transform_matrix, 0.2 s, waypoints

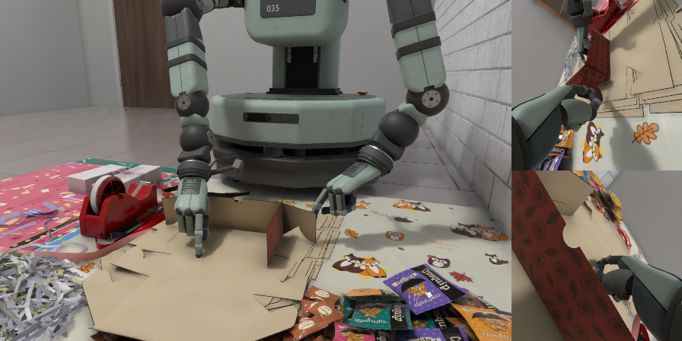R 534 -50 8, 4 1 -100, 94 33 4, 0, tips 28 66 80, 23 95 101, 5 34 54, -8 32 49. L 439 197 42, 11 -1 -99, -63 78 -8, 0, tips 27 -65 79, 24 -92 102, 4 -34 54, -8 -31 49. Camera 1062 260 307, -91 -33 -26, -35 94 0
right matrix: -0.327 0.944 0.038 0.534 0.945 0.327 0.014 -0.050 0.001 0.041 -0.999 0.008; gripper: 0.000; thumb: 0.028 0.066 0.080; index: 0.023 0.095 0.101; middle: 0.005 0.034 0.054; ring: -0.008 0.032 0.049
left matrix: -0.772 -0.627 0.106 0.439 -0.631 0.776 -0.013 0.197 -0.074 -0.077 -0.994 0.042; gripper: 0.000; thumb: 0.027 -0.065 0.079; index: 0.024 -0.092 0.102; middle: 0.004 -0.034 0.054; ring: -0.008 -0.031 0.049

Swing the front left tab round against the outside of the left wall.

right matrix: -0.330 0.944 0.010 0.531 0.944 0.330 0.001 -0.050 -0.003 0.010 -1.000 0.002; thumb: 0.028 0.065 0.080; index: 0.025 0.092 0.103
left matrix: -0.778 -0.620 0.107 0.444 -0.624 0.781 -0.014 0.197 -0.074 -0.078 -0.994 0.041; index: 0.025 -0.092 0.102
